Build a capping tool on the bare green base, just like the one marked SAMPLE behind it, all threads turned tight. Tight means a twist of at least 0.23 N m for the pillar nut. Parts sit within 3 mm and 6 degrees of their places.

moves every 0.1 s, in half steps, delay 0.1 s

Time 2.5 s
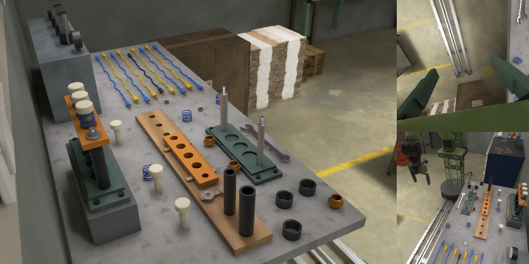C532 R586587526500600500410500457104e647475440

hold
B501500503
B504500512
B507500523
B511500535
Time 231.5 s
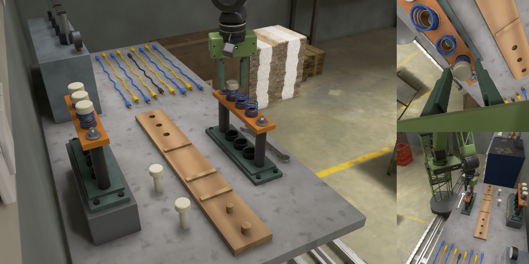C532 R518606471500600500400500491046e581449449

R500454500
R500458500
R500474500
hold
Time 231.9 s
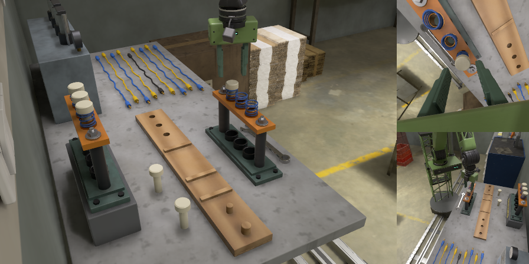C532 R518597471500600500400500491047e587445447

hold
hold
B500501501
R500500500 B500501511
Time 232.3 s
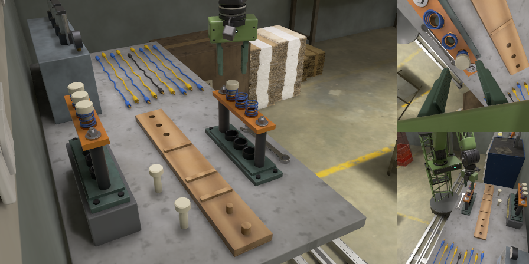C532 R518597471500600500400500491047e587445447

B499501528
B498501545
B498501554
B499501553
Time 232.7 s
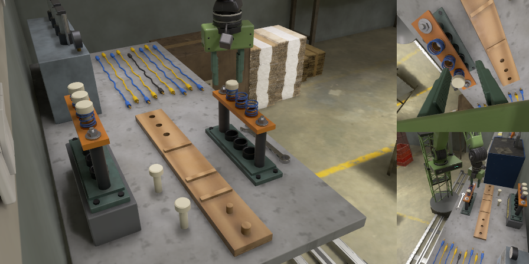C532 R513597454500600500402500482047e585445439

B500501544
B500501527
hold
hold
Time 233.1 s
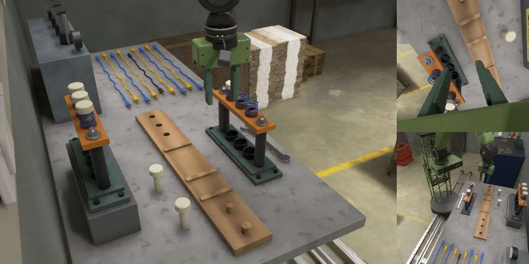C532 R509597434500600501404500471047e583445424

hold
hold
hold
R495492493
R488486481
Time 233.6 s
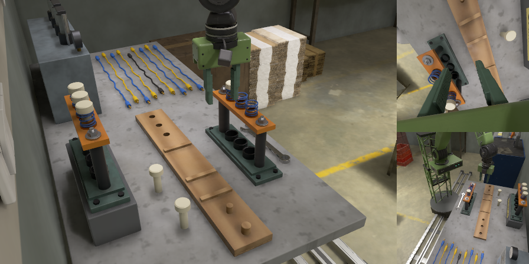C532 R510597435500600500404500471047e583445425

R477496460
R466516442500502500500
R460536431
R457544425
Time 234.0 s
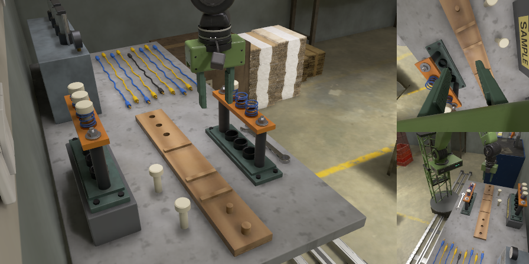C532 R505597427500600500404500472047e580446420

R457550423
R457554423500502500500
R459558427
R462562432
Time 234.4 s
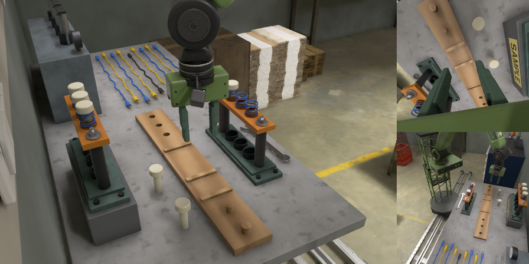C532 R496607410501600501404501473047e568454411

R465566441499502501500
R471568449
R480564463
R488556478
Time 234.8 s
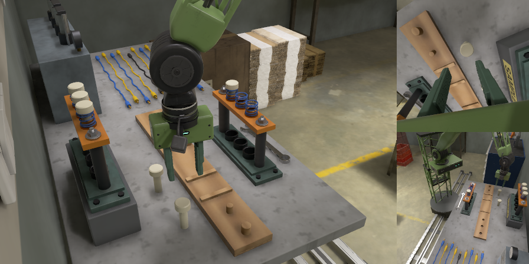C532 R489621397501600500403501474047e556465403

R495540490
R499528499
R500514500
hold
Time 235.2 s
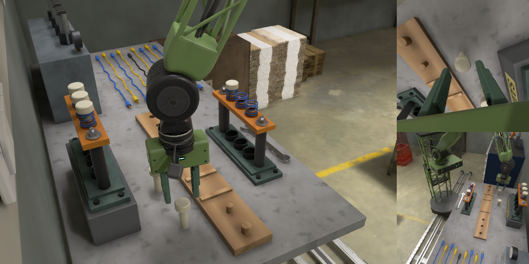C532 R487631394500600500403500474047e550471400

R500500500
hold
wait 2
R500502500
R500506500
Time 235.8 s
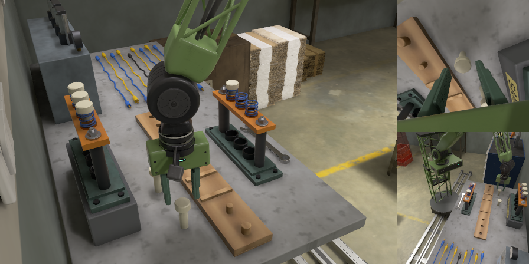C532 R487632394500600500403500474047e549471400

R500510500
R500512500
R501512499
R501512499
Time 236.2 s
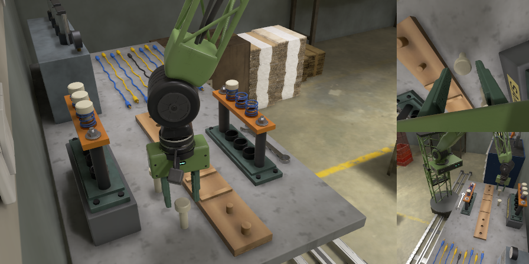C532 R487634394500600500403500474047e548472400

R499512499
R499512499
R500510500500500500476
R500508500
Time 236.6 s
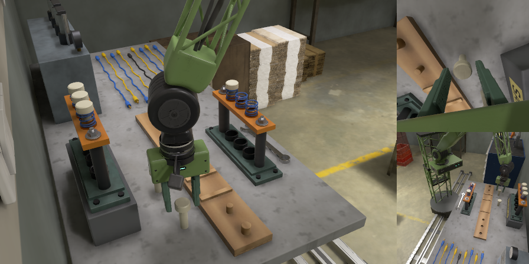C532 R487636394500600500403500474047e547474400

R500506500
hold
hold
hold
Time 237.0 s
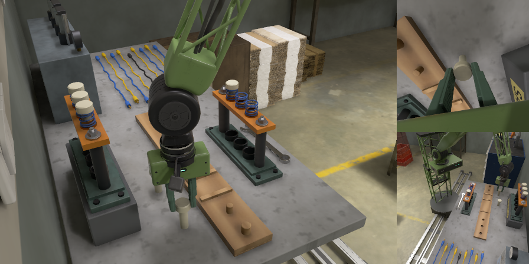C532 R487637394500600500403500474031e546475400

hold
R500482500
R503458503
R514432518
